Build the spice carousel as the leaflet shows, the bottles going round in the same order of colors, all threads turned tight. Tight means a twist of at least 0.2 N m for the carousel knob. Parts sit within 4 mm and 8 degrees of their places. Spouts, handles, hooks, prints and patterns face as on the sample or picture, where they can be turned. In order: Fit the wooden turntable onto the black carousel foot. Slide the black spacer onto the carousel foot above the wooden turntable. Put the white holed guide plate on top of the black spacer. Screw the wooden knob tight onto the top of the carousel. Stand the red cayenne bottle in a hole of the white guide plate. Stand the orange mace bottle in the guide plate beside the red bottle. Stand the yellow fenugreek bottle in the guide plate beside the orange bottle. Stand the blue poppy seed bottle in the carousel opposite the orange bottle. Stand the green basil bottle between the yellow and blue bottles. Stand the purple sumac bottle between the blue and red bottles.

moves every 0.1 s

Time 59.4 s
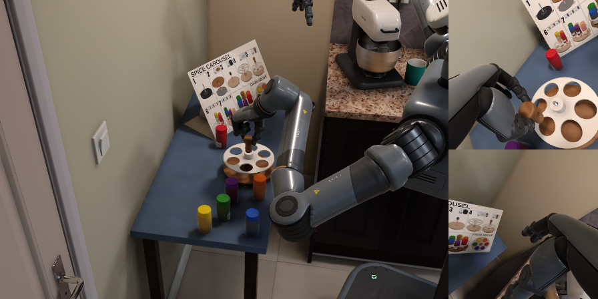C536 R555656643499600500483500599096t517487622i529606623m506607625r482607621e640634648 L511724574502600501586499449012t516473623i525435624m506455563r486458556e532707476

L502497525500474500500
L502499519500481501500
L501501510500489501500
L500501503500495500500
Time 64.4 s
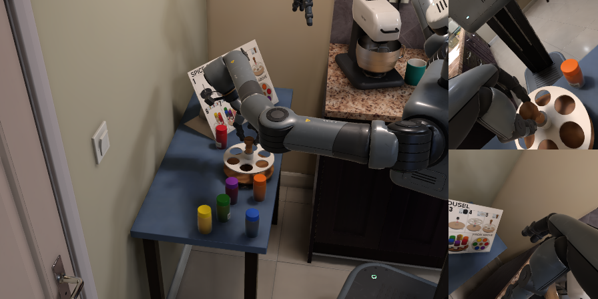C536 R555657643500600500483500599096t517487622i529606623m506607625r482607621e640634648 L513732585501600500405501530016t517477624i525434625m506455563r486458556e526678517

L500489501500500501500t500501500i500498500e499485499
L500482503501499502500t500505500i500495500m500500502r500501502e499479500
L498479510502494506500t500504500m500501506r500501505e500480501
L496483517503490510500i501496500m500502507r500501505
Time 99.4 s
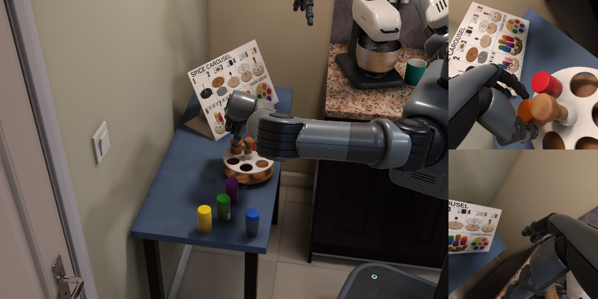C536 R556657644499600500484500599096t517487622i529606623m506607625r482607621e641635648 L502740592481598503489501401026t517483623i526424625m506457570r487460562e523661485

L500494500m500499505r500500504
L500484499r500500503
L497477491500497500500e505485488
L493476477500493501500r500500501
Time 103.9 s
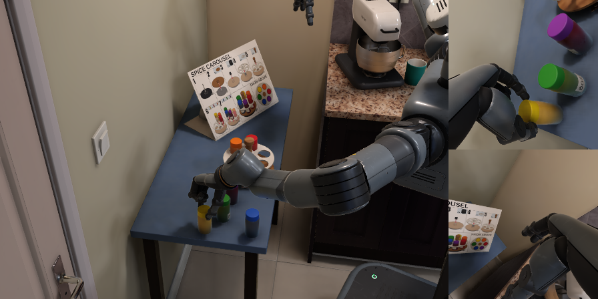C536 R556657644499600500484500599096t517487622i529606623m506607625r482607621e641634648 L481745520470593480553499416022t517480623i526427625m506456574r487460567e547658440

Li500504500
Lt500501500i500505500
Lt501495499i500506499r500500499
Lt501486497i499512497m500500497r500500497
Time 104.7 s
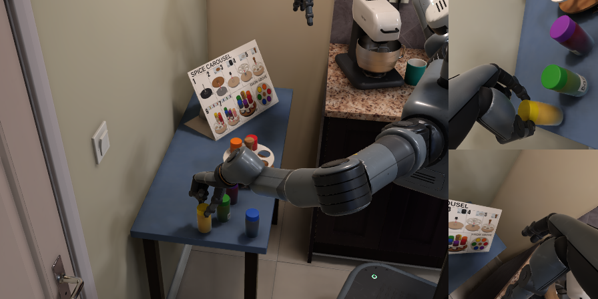C536 R556657644499600500484500599096t517487622i529606623m506607625r482607621e641634648 L480742520469593480553499415016t515476623i525432625m506456570r487460562e548657440

L502464504500504500500m500500497r500500497
L503455507500509500500m500500497r500500497
L505455512500516500500
L506461516500522500500t505481496m500500497r500499498
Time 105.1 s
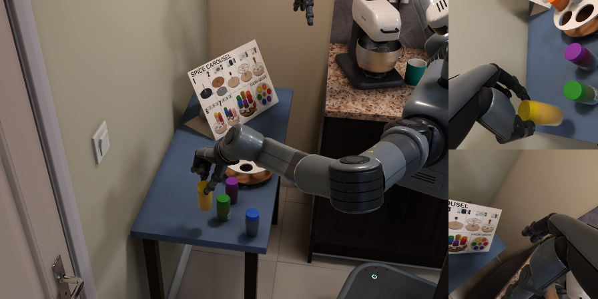C536 R556656644499600500484500599096t517487622i529606623m506607625r482607621e641634648 L481724524465593487537500407016t515476623i525432625m506456567r487460559e553653437

L507472520500528499500
L508482523499532499500
L509491525500535500500m500499498r500499499
L509498525500535500500
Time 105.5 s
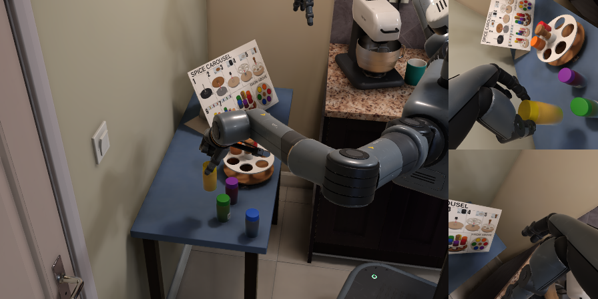C536 R556657644499600500484500599096t517487622i529606623m506607625r482607621e641634648 L484717535462593504491500400016t516476623i525432625m506455564r487459557e551652439

L509502525500536500500
L509503526500536499500e475498525
L509504526500536499500e473500529
L509503526500536500500e473504531
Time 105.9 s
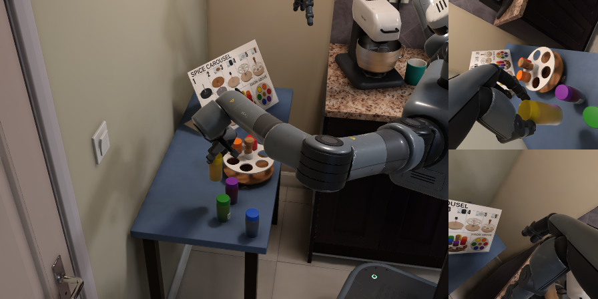C536 R556657644499600500484500599096t517487622i529606623m506607625r482607621e641635648 L488718547469593522442500419016t516476623i525432625m506455563r487458557e541651450

L509504526500536500500e473507534
L509504525500536500500e474509537
L508504525500535500500e475512540
L508504525500535500500e477512544
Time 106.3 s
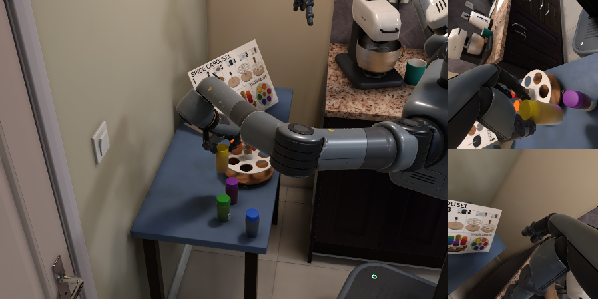C536 R556656644499600500484500599096t517487622i529606623m506607625r482607621e641635648 L492720558485592535408500460016t516476623i525432625m506455563r487458557e530655465

L508504526500535500500e480512548
L507504526500535500500e484512552
L507504526500536500500e488512556
L507504525500535501500e493511555
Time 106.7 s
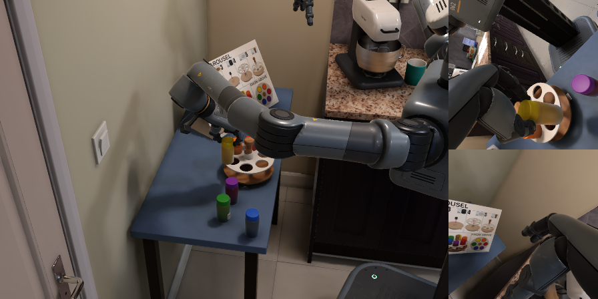C536 R556657644499600500484500599096t517487622i529606623m506607625r482607621e641635648 L497723570505592538401500513016t516476623i525432625m506455563r487458557e523660488

L508505525499534501500e498511557
L507505524499532501500e503511556
L506506519500525500500t505481495r500499499e506509544
L504506513500517500500
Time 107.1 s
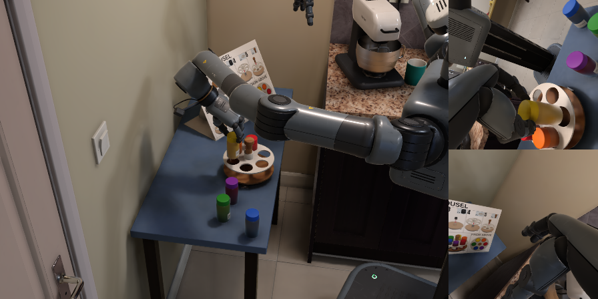C536 R556657644499600500484500599096t517487622i529606623m506607625r482607621e641634648 L500725579521592533415500553016t516476623i525432625m506455563r486458556e524665511

L501504505500508501500
L500501501
hold
hold
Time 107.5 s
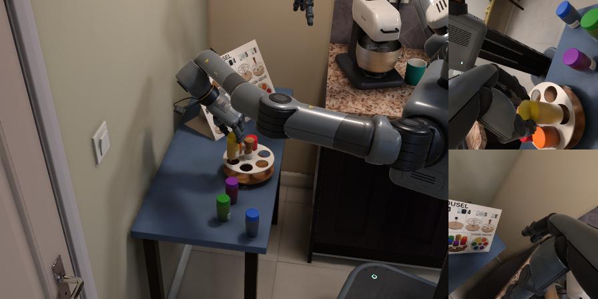C536 R556656644499600500484500599096t517487622i529606623m506607625r482607621e641635648 L500726580521592532418499557017t517476623i525432625m506455563r486457556e525666514

L500507500499500500500
L499516500498500500500
L499524500
L499527500
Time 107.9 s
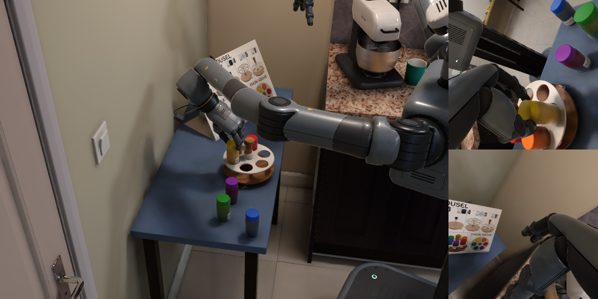C536 R556657644499600500484500599096t517487622i529606623m506607625r482607621e641635648 L500734580521593530418500557017t517476623i525432625m506455563r486457556e525670516

L501523500
L501515499
L500507499
hold
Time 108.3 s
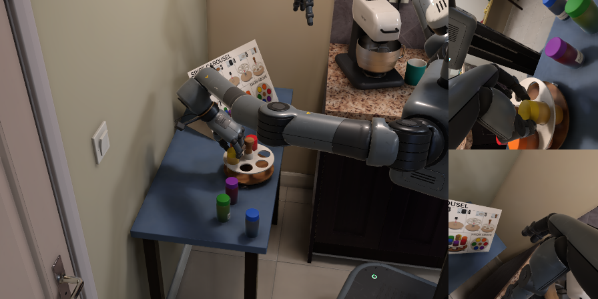C536 R556657644499600500484500599096t517487622i529606623m506607625r482607621e641635648 L500740579521593530418500557017t517476623i525432625m506455563r486457556e526674517

hold
L501500500t503485497i499515496
Lt501495499i500505499
L500500500t500501500i500499500
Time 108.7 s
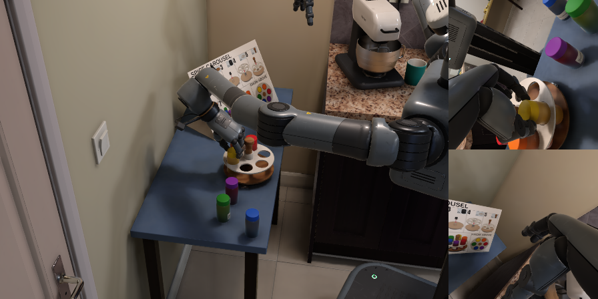C536 R556657644499600500484500599096t517487622i529606623m506607625r482607621e641635648 L501740579521593530418500557018t516477624i526431625m506455563r486457556e525674517

Lt500501500i500499500
Lt500501500i500499500
Lt500502500i500498500
Lt500505500i500495500m500501502r500501502
Lt501505500i501495500m500501505r500501505
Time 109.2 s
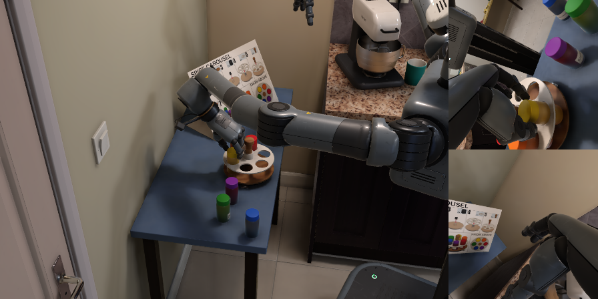C536 R556657644499600500484500599096t517487622i529606623m506607625r482607621e641635648 L500740579521593530418500557024t516482624i526426625m506456564r487458557e526674517

Lt500503500m500500506r500502507
Li500499500m500500506r500502506
L500498500m500500506r500501505e500495502
L500489499t500499500m500501505
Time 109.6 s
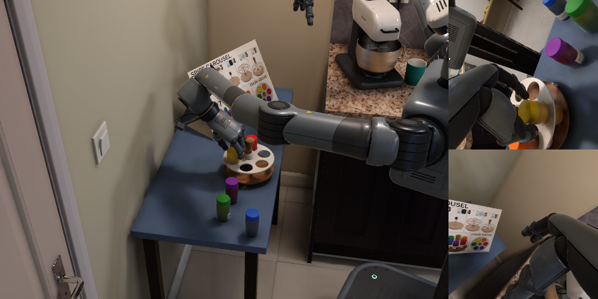C536 R556656644499600500484500599096t517487622i529606623m506607625r482607621e641634648 L500739579521593530418500557027t516484624i526424625m506456572r487460565e526673517

L501480497499497500500m500500503r500500502
L503479490497488502500
L505483482496479503500r500500501
L506488476495474502500e494482451
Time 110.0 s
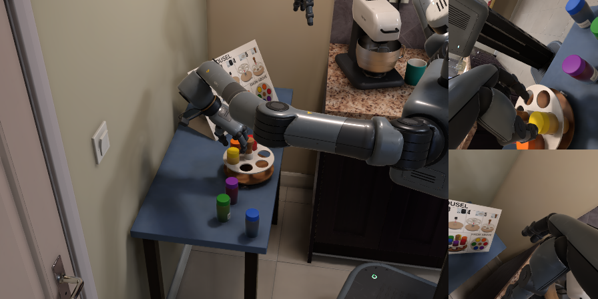C536 R556657644499600500484500599096t517487622i529606623m506607625r482607621e641634648 L501731574512595530407500538026t516483624i526424625m506456574r487460566e523667506

L507493475494472501500e498483454
L507497476493471501500e502485455
L506499476493471500500e505486458
L505500476494471499500
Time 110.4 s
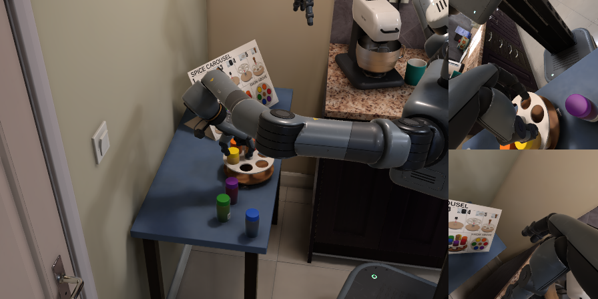C536 R556657644499600500484500599096t517487622i529606623m506607625r482607621e641634648 L503730563499598522400500495026t516483624i526424625m506456574r487460567e523660487

L505500476494471499500
L505500476493472498500
L505500476494472497500
L504501476494472497500e515489468
